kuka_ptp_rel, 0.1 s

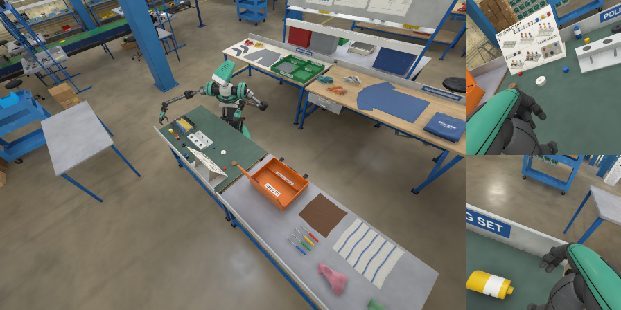R joints 52 75 -25 51 82 -58 10, 527 -706 107, 18 24 -95, 78 -62 -1, 57, tips 15 11 124, 24 83 125, 6 83 125, -10 40 67, -21 39 60. L joints 33 59 -4 136 63 -85 38, 450 203 183, 6 -19 -98, -98 19 -9, 23, tips 15 -21 124, 15 -73 125, 6 -43 74, -10 -40 66, -21 -39 60. Torso joints 197. Base. Camera 2037 787 1656, -58 -25 -78, -26 96 -12

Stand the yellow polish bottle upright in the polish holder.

R: PTP_REL {A1 -1.13, A2 -0.30, A3 1.13, A4 -0.68, A5 2.51, A6 0.70, A7 -1.96}
R: GRIP(57.3)
L: PTP_REL {A1 -0.04, A2 0.02, A3 0.06, A4 0.05, A5 0.02, A6 0.00, A7 0.02}
L: GRIP(22.4)
